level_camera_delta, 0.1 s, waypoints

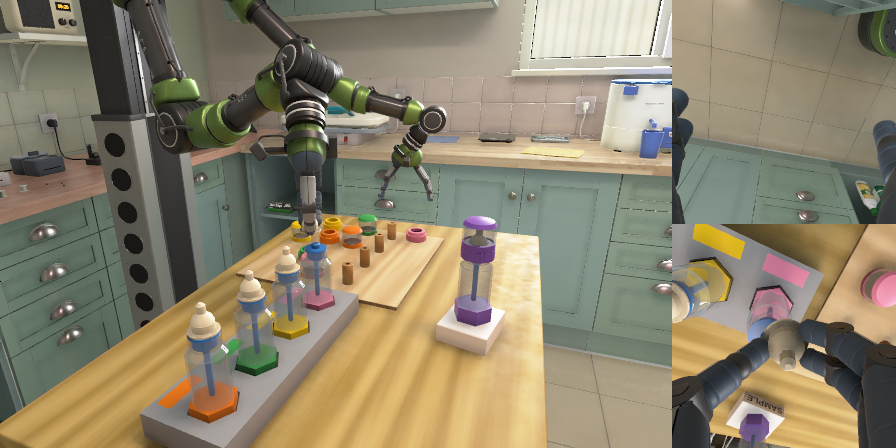R -47 229 668, 0 100 4, -5 -4 100, 19, tips 0 -18 145, 12 19 147, -12 18 147. L 203 367 1299, 0 100 0, -96 0 26, 126, tips 0 75 145, 12 -74 147, -12 -74 147. Base. Camera 1262, -1 33 94, 100 2 0

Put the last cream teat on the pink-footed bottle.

R508503485500501500486t500508497i500492497m500493497 L500500500500500500500 B500500500
